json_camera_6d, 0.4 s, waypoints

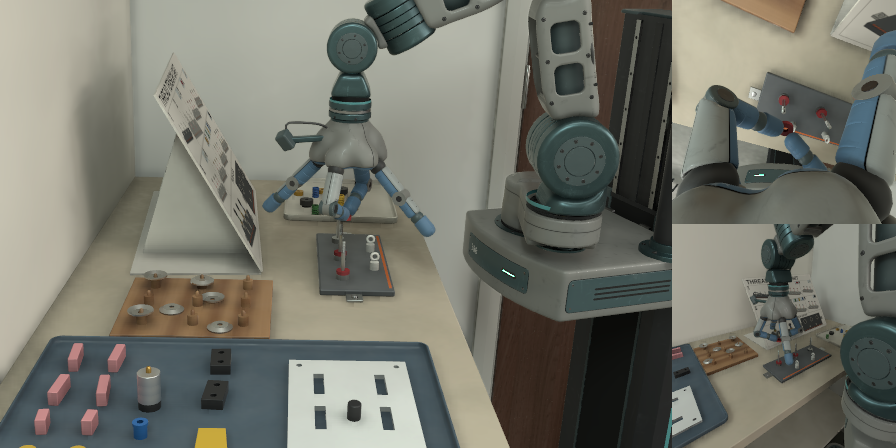R 14 3 1291, -3 95 31, 38 -28 88, 10, tips 0 -14 128, 123 0 139, 0 15 128, -124 0 139. Base. Camera 504, 4 -95 -32
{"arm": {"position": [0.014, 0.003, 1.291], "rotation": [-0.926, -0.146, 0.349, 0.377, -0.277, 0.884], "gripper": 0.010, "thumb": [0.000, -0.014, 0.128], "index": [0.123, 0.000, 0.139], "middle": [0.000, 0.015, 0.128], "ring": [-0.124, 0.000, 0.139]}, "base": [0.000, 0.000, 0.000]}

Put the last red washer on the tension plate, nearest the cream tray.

{"arm": {"position": [0.008, -0.037, 1.434], "rotation": [-0.838, -0.206, 0.505, 0.544, -0.243, 0.803], "gripper": 0.000, "thumb": [0.000, -0.012, 0.125], "index": [0.123, 0.000, 0.139], "middle": [0.000, 0.010, 0.123], "ring": [-0.124, 0.000, 0.138]}, "base": [0.000, 0.000, 0.000]}
